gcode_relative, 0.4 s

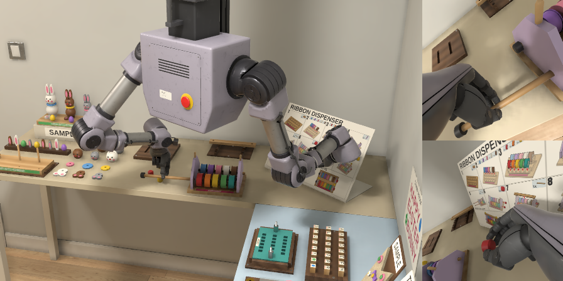R 514 -78 955, -39 83 -40, 91 28 -31, 16, tips 15 32 124, 22 63 125, 5 62 124, -12 43 56, -28 40 51. L 201 368 847, -24 -19 -95, -80 -52 31, 7, tips 15 -32 124, 21 -54 125, 5 -55 125, -12 -43 56, -28 -40 51. Base. Camera -1122 -1062 1849, 68 61 -40, 66 -75 0

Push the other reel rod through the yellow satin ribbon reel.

T1 G91 G1 X0.0 Y0.0 Z0.0 A0.0 B0.0 C0.0 S0.9
T2 G91 G1 X23.6 Y-36.7 Z0.0 A0.0 B0.0 C0.0 S0.0
